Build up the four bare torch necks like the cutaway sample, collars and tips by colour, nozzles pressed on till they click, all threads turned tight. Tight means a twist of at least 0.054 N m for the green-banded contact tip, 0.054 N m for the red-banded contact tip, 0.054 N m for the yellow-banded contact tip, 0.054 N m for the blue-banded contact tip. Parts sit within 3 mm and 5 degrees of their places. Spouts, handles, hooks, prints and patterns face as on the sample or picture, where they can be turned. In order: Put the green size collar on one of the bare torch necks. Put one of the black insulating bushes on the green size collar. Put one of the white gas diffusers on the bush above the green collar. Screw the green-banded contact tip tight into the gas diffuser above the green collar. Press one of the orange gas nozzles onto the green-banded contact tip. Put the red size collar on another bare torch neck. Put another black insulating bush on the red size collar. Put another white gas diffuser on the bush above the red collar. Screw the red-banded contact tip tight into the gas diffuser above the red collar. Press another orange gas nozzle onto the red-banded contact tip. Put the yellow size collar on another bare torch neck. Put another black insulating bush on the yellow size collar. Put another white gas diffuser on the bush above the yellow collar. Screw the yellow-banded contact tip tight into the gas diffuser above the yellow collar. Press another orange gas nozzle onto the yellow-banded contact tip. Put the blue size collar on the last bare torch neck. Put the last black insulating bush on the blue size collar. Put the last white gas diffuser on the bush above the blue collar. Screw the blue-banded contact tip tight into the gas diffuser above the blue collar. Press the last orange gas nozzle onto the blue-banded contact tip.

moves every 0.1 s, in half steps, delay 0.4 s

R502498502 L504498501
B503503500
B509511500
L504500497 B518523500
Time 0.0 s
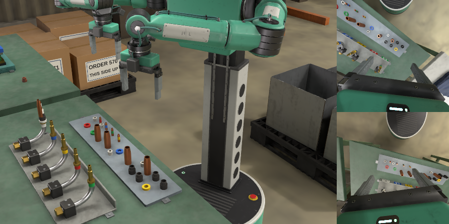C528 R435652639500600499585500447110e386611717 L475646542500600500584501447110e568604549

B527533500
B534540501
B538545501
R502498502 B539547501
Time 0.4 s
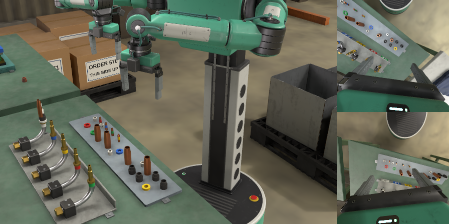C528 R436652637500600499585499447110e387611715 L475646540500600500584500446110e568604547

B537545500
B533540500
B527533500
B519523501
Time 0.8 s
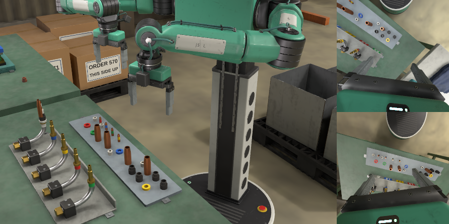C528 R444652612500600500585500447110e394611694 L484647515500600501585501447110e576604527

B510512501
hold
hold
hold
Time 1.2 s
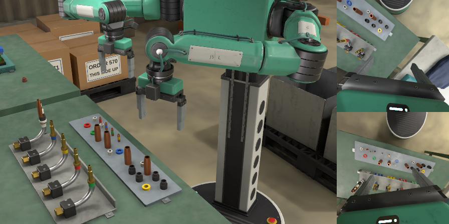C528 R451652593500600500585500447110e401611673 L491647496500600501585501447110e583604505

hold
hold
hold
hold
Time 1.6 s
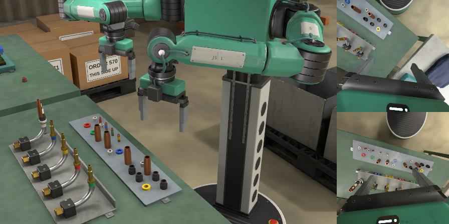C528 R452652592500600499585500448110e402611669 L491646495500600500585500447110e584604501

hold
hold
R502496502500500500460 L504498501
R502488500500500500460 L513500502
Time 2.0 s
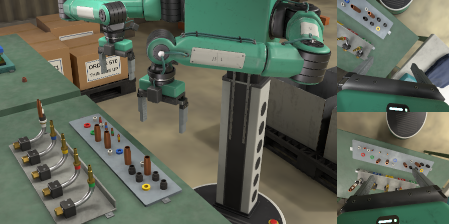C528 R452652591500600500585500448110e402611669 L491647494500600501585501447110e584604502

R500480502500500500460 L524500508
R492486512500500500460 L543498515
R481502522500500500474 L563496521
R471534530500502500500 L580496527
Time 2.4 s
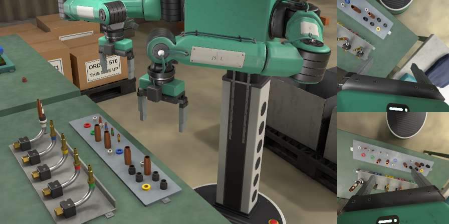C528 R451652591500600500585499448093e402611669 L491646494500600501585500447110e584604501

R463564533 L591498531
R460582536500504500500 L597500534
R458586536500506502500 L599498533e593498500
R456590538500508502500e514512558 L601498533
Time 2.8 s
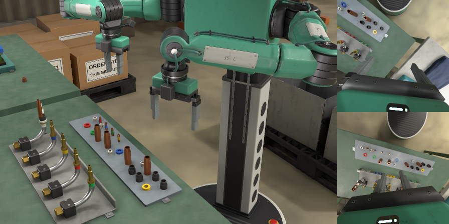C528 R448651594501600499585499447038e403610673 L502646498500600500585500447110e593605500

R456590538498508500500e516502554 L601498533e590502506
R456590538498508500500 L599498533
R458590536500508500500 L599502533
R457588534500506500500 L599498531
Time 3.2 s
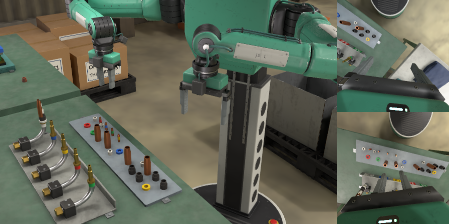C528 R439670602500600500583500444038e405615687 L522647504499600500585500447110e612606498

R459586534498506500500 L597498532
R467578530498506502500 L591498531
R474568525 L582498528
R484552515500502500500 L565500521
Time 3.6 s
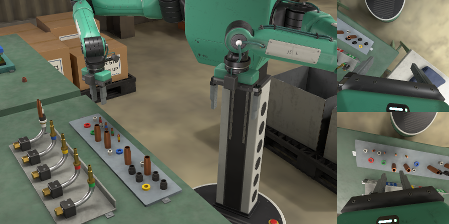C528 R429690610501600500580499440038e408616698 L543646511499600500585501447110e633607501

R493540507 L550500518
R498524500 L535498512
R500512502 L521498506
R500504502 L511498504
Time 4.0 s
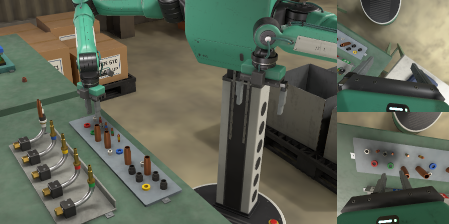C528 R421706616500600499578500437038e410617702 L561646517499600500585501447110e651608508

hold
hold
hold
hold
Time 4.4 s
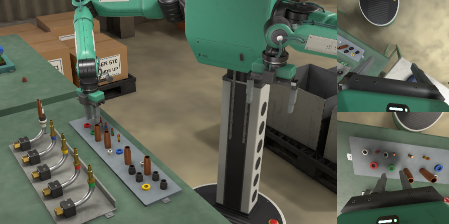C528 R421711616500600499578499437038e410619701 L568646519500600501585501447110e659608512

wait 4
R502496502 L504498501
hold
hold
hold
R500508502
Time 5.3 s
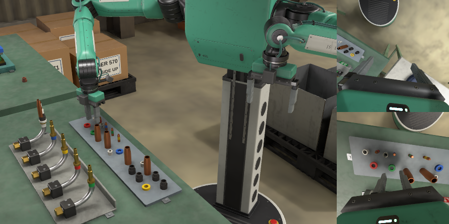C528 R421711616500600499578499437038e410619701 L568646519500600501585500447110e659608512

R499520504
R499536504
R499548504
R500548502500500502500
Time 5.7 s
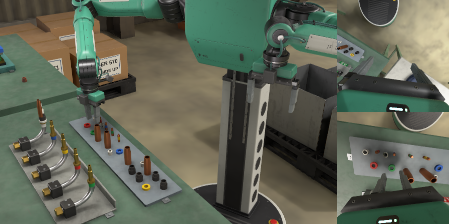C528 R421711616500600499578499437038e410618701 L568646519500600501585500447110e660608512

R500538502
R502524500
R502514502
R502506502
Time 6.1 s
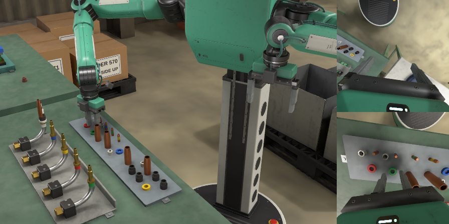C528 R420720617500600499578500437038e409621699 L568646519500600501585500447110e660608512

hold
hold
R500498502500500500462
hold
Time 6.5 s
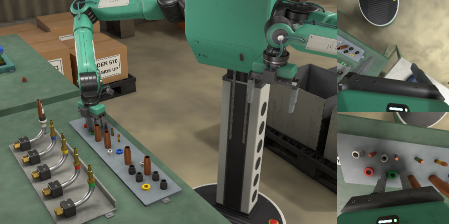C528 R420725617500600500578500437038e409624697 L568646519500600501585500447110e660608512

hold
hold
hold
R502488500
R502472500
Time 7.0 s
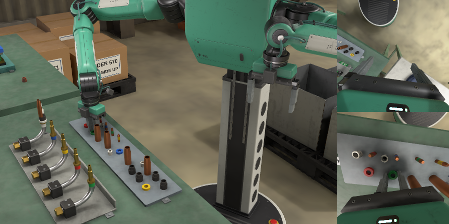C528 R420725617500600500578500437027e409624697 L568646519500600501585500447110e660608512

R502448500
R504428497
R505410483
R506404466e494482491
R510414441e485492460
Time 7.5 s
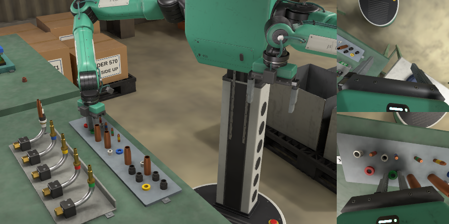C528 R420723616500600500578500437026e409623698 L568646519500600501585500447110e660608512

R514428420
R516448406
R517466400
R518476393
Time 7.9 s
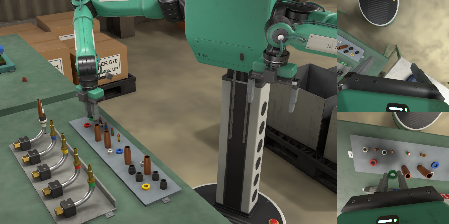C528 R421705613499600499577500437026e409618700 L568646519500600501585500447110e660608512

R520480393
R518480393
R518480393
R518480393
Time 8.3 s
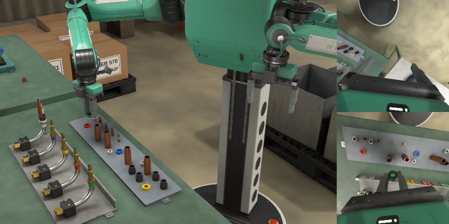C528 R424693593500600500577500437026e405621683 L568646519500600501585500447110e660608512

R518480393e513500390
R518480395
R518478393
R518480393
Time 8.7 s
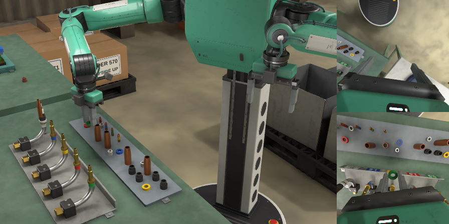C528 R427689570500600500577500437026e404625660 L568646519500600501585500447110e660608512

R518480395
R516482398
R515484400496500503500
R515492412
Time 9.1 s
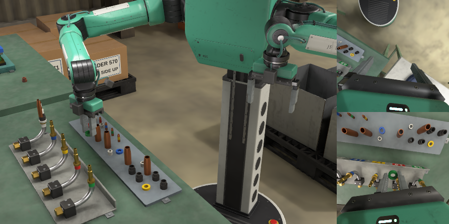C528 R431685546500600500577500437026e407625637 L568646519500600501585500447110e660608512

R511502427
R507512450
R503518471
R500514490
